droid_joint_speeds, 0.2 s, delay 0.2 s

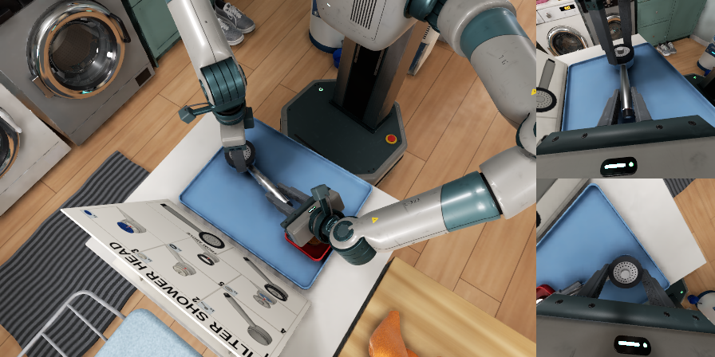R joints 118 2 -121 87 -57 65 108, 599 57 48, 0 0 -100, -63 -78 0, 74. L joints -66 133 40 93 -4 49 -104, 609 191 26, -6 -82 -58, -100 7 0, 26. Torso joints 533. Base. Camera 836 433 806, -28 -33 -90, -70 71 -4

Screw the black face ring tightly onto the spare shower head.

[0.00, 0.02, 0.00, 0.03, -0.02, -0.04, 0.02, 0.31, 0.00, 0.00, 0.00, 0.00, 0.00, 0.00, 0.00, 1.00, 0.000, 0.000, 0.000, 0.00]
